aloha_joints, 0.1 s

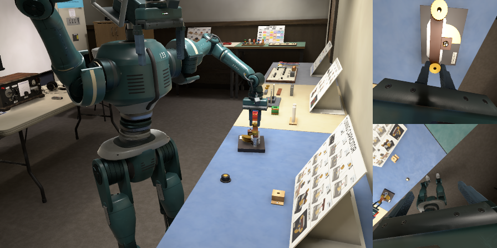R joints 152 27 -121 89 -38 97 -130, 394 -137 510, 0 0 -100, 0 -100 0, 110. L joints 76 123 -108 116 -95 59 112, 156 548 92, 1 -1 -100, -87 -50 0, 25. Torso joints 497. Base. Camera 1083 -634 631, -73 60 -34, 65 76 -4
[1.328, 2.149, -1.887, 2.017, -1.662, 1.037, 1.961, 0.23, 2.654, 0.474, -2.111, 1.557, -0.661, 1.686, -2.276, 1.00, 0.497, 0.000, 0.000, 0.000]

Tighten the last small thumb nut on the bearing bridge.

[1.306, 2.147, -1.877, 2.020, -1.658, 1.021, 1.483, 0.00, 2.654, 0.474, -2.111, 1.557, -0.660, 1.687, -2.276, 1.00, 0.496, 0.000, 0.000, 0.000]
